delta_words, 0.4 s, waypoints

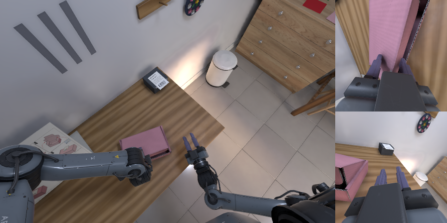R 105 789 167, -33 16 93, 82 -43 37, 30. L -131 808 83, -15 90 41, 31 44 -84, 51. Base. Camera 927, 0 93 36, 100 0 0

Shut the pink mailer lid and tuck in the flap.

R right 1 away 76 tipaway 3 ccw 8 tipright 27 L right 2 down 15 near 8 tipnear 6 tipright 2 open 11 B500500500
